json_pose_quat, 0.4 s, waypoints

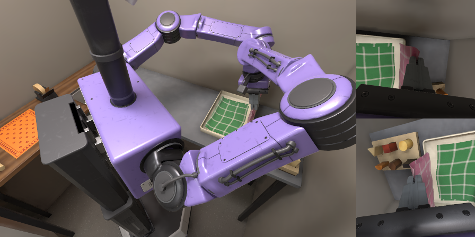R 487 -123 214, 15 -27 -95, -47 83 -31, 2. L 652 -32 213, 43 -11 -89, 37 -88 29, 2. Base. Camera -6 -372 693, 34 56 -76, 84 -54 -2
{"right": {"position": [0.487, -0.123, 0.214], "rotation": [0.039, -0.250, 0.955, -0.153], "gripper": 0.002}, "left": {"position": [0.652, -0.032, 0.213], "rotation": [0.106, 0.949, 0.216, 0.204], "gripper": 0.002}, "base": [0.000, 0.000, 0.000]}

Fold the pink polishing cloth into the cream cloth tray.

{"right": {"position": [0.481, -0.114, 0.172], "rotation": [0.039, -0.251, 0.955, -0.153], "gripper": 0.005}, "left": {"position": [0.648, -0.022, 0.171], "rotation": [0.105, 0.948, 0.220, 0.205], "gripper": 0.005}}
